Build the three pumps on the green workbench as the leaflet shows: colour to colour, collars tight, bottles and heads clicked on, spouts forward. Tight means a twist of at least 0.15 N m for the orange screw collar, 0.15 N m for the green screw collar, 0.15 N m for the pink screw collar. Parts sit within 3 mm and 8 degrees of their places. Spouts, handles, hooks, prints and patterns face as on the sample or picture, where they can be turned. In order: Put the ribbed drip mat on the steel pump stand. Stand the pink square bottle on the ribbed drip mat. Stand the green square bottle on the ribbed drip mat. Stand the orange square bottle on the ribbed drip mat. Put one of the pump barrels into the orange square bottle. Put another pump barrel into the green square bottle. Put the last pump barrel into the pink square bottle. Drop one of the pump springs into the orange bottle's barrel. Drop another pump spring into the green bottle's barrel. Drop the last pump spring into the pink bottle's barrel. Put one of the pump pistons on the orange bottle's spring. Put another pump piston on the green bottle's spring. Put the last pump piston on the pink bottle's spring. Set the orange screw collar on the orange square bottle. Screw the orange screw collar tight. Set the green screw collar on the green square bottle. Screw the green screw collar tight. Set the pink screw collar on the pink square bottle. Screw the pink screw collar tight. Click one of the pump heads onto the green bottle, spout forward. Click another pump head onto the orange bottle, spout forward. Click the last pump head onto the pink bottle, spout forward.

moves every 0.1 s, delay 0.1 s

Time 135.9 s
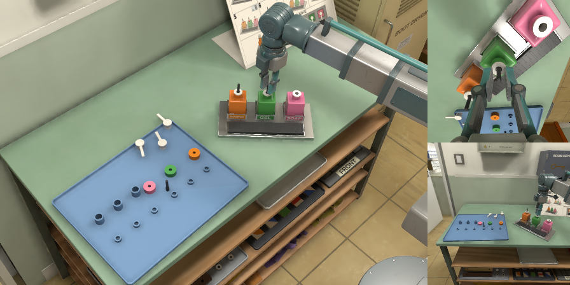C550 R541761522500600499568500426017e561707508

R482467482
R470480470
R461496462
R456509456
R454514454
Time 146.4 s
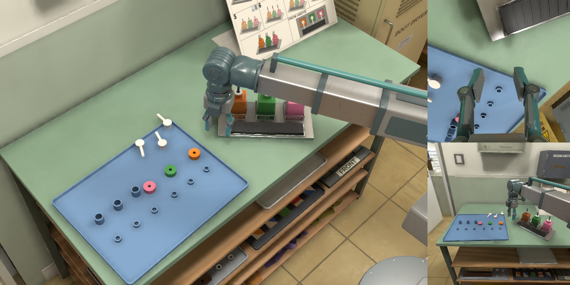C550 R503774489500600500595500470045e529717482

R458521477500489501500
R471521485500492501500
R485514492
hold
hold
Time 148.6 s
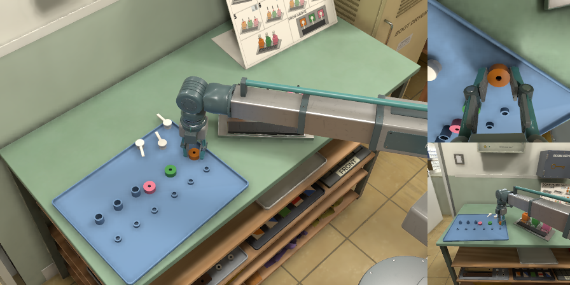C550 R488790482500600500599500483032e513731475

R501493501
R502482502500499500490
R507468509500497500500
R515457519500493500500
R522451529500489500500
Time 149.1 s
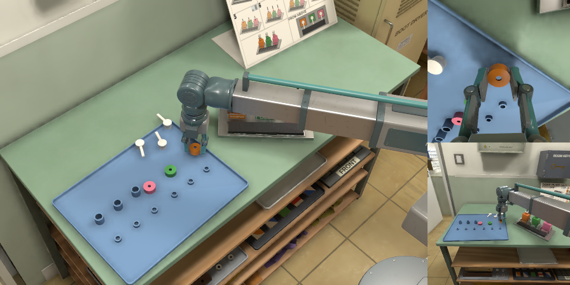C550 R490783483499600500599501485032e514727476

R527450535500487500500
R530452539500486499500
R532455542500485499500
R534460545500484500500
R536465547500482500500
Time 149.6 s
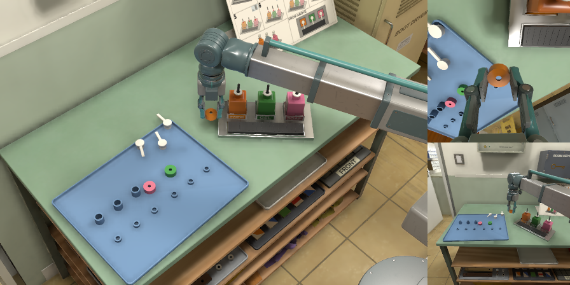C550 R502763499500600500600500504032e524709488

R538473550500482500500
R540483552501481500500
R535494546501483500500
R526505534501487499500
R515509520500492499500
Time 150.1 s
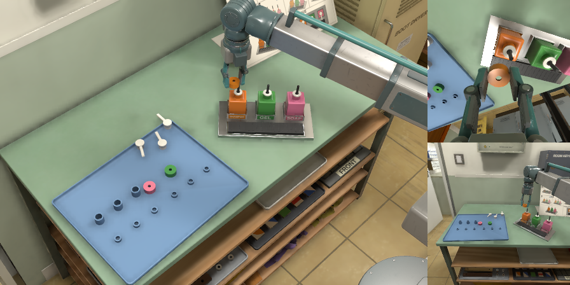C550 R517754519499600500595501530032e538700505

R507508510
R503504504500499500500
hold
hold
hold
R500505499
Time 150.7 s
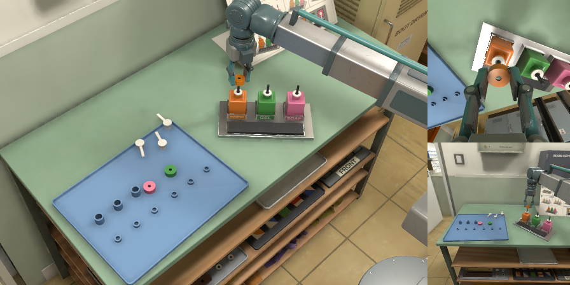C550 R520756523500600500594500534032e541702510

R499510498500500501500
R499514498
R499514499
R500515500
R500515500
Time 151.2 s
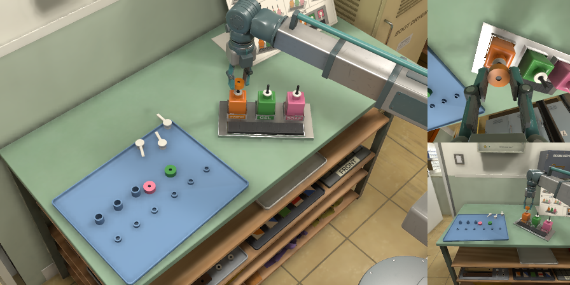C550 R520761522499600500594501534032e541707509

R500515501
R500514501
R500512501
R500509500500504499500
R500505500500523499500
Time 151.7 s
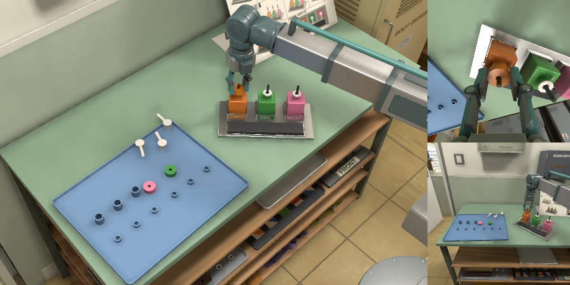C550 R520766522499600500594501534032e542711510

R500503499500545499500
R500501499500561500500
R500501499500568500500
R500501500500570500500
R500501500499571500500
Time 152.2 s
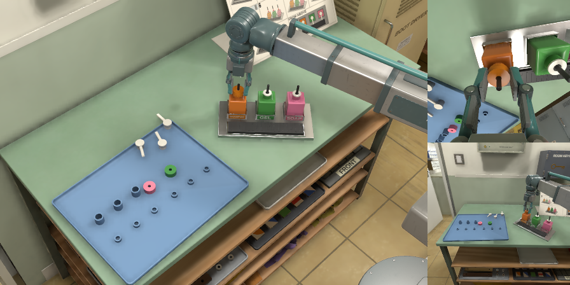C550 R520767523499600500597501475032e541712509

R500501500499571500500
R500501499499571500500
R500501499500571500500
R500501499500571500500
R500501500499571500500
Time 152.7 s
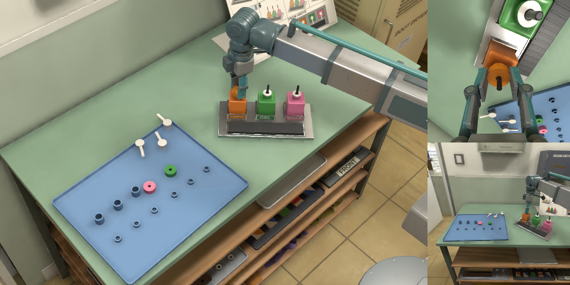C550 R520768522500600501519501402032e541712509

R500501500499572500500
R500501500499572500500
R500501500499571500500
R500501500499571500500
R500501500499571500500
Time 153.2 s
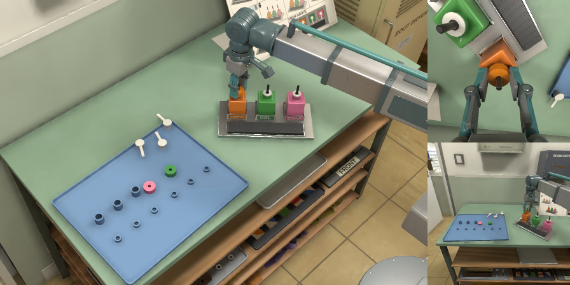C550 R520768522500600501433500426032e541712509

R500501500499571500500
R500501500500571500500
R500501500500571501500
R500501500500571501500
R500501500500572500500
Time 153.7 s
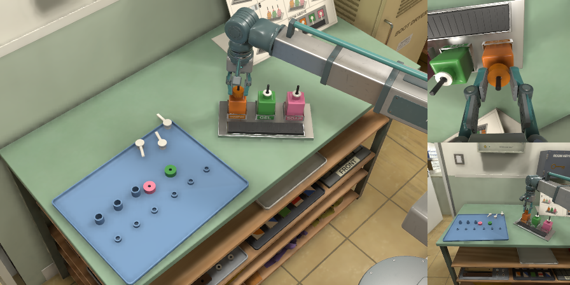C550 R520768522500600500402500519032e541712510

R500501500500572500500
R500501500500571500500
R500501500500571500500
R500501500500571500500
R500501500500568500510
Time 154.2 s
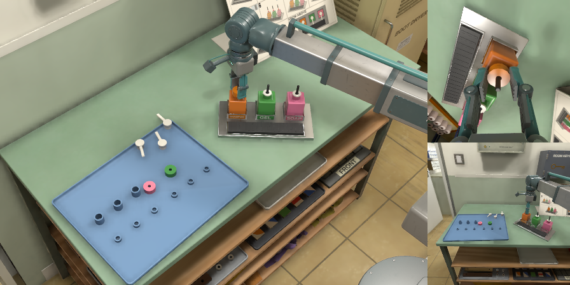C550 R520768523500600500466500594032e541712510

R500501500500550500508
R500501500500526500500
R500500500501491500500
R500500500501461500500
R500500499500441500500
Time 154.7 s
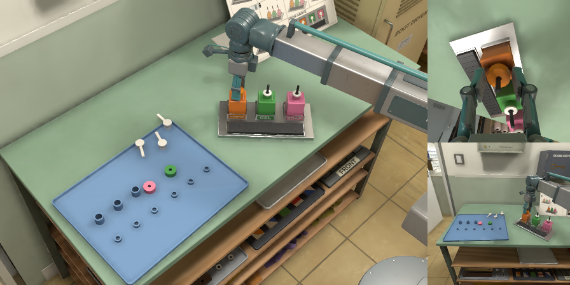C550 R520768523500600500525500597040e541713510

R500500500500433500500
R500500500500431500500
R500500500500431500500
R500500500500431500500
R500500500500431500500
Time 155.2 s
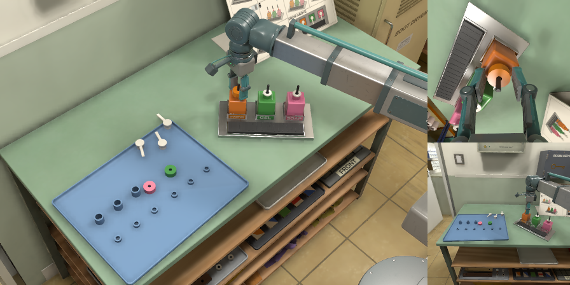C550 R520768522500600500438500579040e541713509

R500500500500430500500
R500500500500430500500
R500500500500430500500
R500500500500431500500
R500500500500431500500
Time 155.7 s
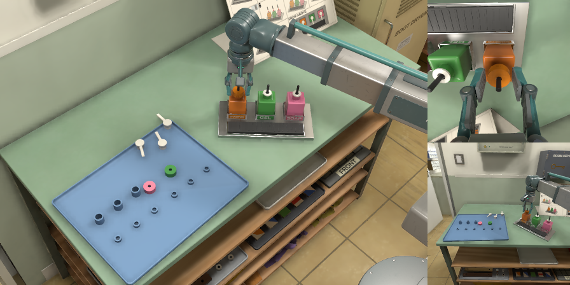C550 R520768522500600500401500490040e541713509

R500500500500431500500
R500500500500430500500
R500500500500430500500
R500500500500430500500
R499500500500431500500
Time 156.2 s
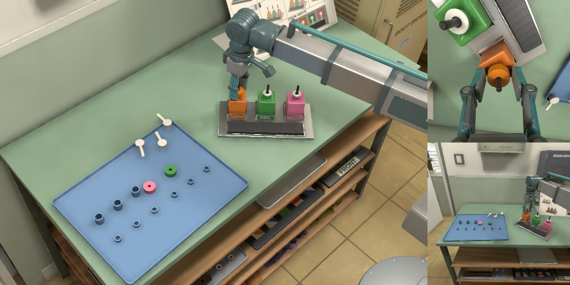C550 R520768522500600500455500411040e541713510

R499500500500431500500
R500500500500434500485
R500500500500450500500
R500500500500469500500
R500500500500485500500
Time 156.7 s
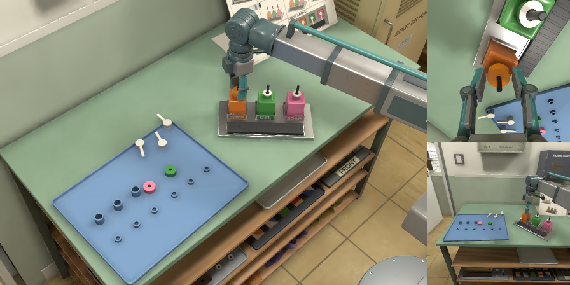C550 R520768522500600500546500411039e541713510

hold
hold
hold
R500500500500500500490
hold
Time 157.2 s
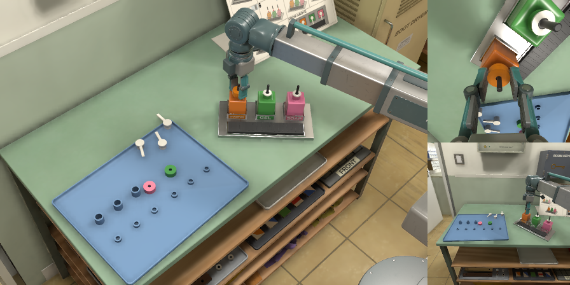C550 R520768522500600500558500418032e541713510

hold
hold
hold
R500500500500523500500
R500501500500545500500
R500501500500562500500
